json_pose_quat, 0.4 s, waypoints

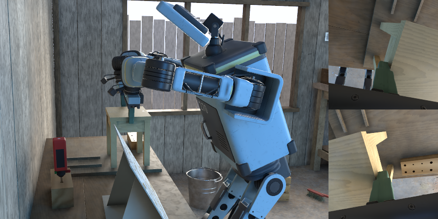R 417 -276 1021, -2 20 -98, 0 -98 -20, 0. L 414 -56 1021, 0 -19 -98, 2 -98 19, 0. Base. Camera 637 1517 1405, -22 -95 -21, -98 22 2
{"right": {"position": [0.417, -0.276, 1.021], "rotation": [0.102, -0.995, -0.003, 0.008], "gripper": 0.000}, "left": {"position": [0.414, -0.056, 1.021], "rotation": [0.097, 0.995, 0.012, -0.001], "gripper": 0.000}, "base": [0.000, 0.000, 0.000]}

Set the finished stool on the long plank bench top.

{"right": {"position": [0.401, -0.247, 1.047], "rotation": [0.117, -0.989, 0.086, -0.005]}, "left": {"position": [0.434, -0.054, 1.048], "rotation": [0.115, 0.990, -0.086, -0.010]}}
